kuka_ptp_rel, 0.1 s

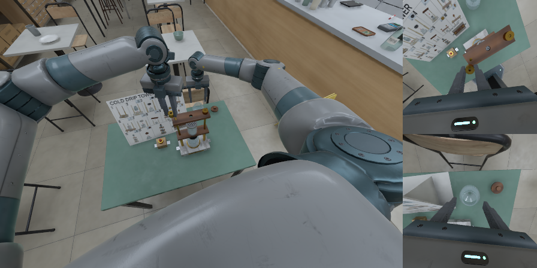R joints 68 36 -79 71 -106 82 55, 710 -303 163, 0 0 -100, -35 -94 0, 82. L joints 86 6 -83 102 88 -97 60, 505 -82 365, -1 1 -100, -57 -82 0, 27. Torso joints 793. Base. Camera 118 -32 803, 46 -23 -86, -44 -90 0

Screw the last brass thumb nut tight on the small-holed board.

R: PTP_REL {A1 -0.09, A2 -0.06, A3 -0.03, A4 -0.05, A5 -0.07, A6 -0.09, A7 0.03}
L: PTP_REL {A1 -0.32, A2 -0.29, A3 -0.13, A4 -0.67, A5 -0.35, A6 0.11, A7 -0.02}
L: GRIP(11.0)
SET_torso({t1 1.1})
